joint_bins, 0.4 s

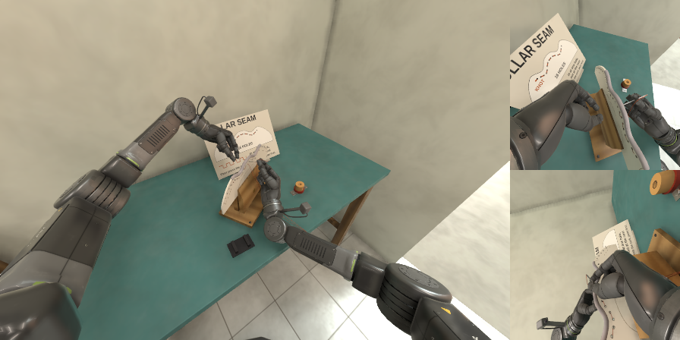R joints 57 5 -85 73 111 52 77, 593 131 199, 39 62 68, 91 -17 -37, 0, tips 15 40 124, 16 54 126, 7 44 70, -10 41 63, -21 40 57. L joints 77 40 -51 63 93 -78 21, 613 231 196, -32 -56 -76, -95 19 26, 1, tips 15 -35 125, 16 -59 125, 7 -44 74, -9 -40 66, -21 -39 59. Torso joints 241. Base. Head 14 35. Camera 123 24 578, 73 20 -65, 25 -97 -2

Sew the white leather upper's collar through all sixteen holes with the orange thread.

140 144 122 149 158 104 93 0 128 128 128 128 128 128 128 128 128 128 128 128 128 128 128 128 128 128 128 128 128 128 1 128 128 128 128 128 128 128 128 128 128 128 128 128 128 128 129 128 128 128 128 128
